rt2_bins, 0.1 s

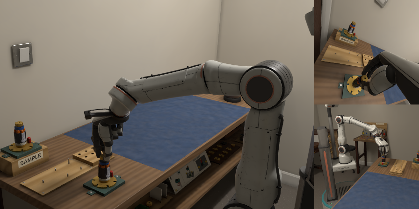R 448 -361 122, 1 -2 -100, 38 -92 2, 18, tips 21 45 177, 34 85 178, 9 85 177, -14 61 79, -31 60 72. Base. Camera 380 789 703, -9 -94 -33, -100 8 3

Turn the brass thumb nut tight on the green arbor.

0 128 128 128 128 127 97 248 128 128 128 128 128 128 128 128 128 128 128 128 128 128 128 128 128 128
